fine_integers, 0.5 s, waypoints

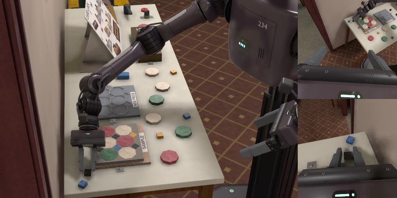R 703 -112 881, 44 68 -60, 84 -54 0, 28. L 496 371 1248, 37 -64 -68, -86 -51 1, 110. Base. Camera 1148 917 1920, -46 -68 -57, -83 55 0
70326,-11210,88098,-21734,-11882,-10961,2843,49619,37109,124836,22272,-12522,9674,11000,0,0,0

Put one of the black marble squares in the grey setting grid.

70260,-11234,87358,-21729,-11886,-10959,43,49600,37105,124847,22280,-12534,9678,11000,-4,-5,1
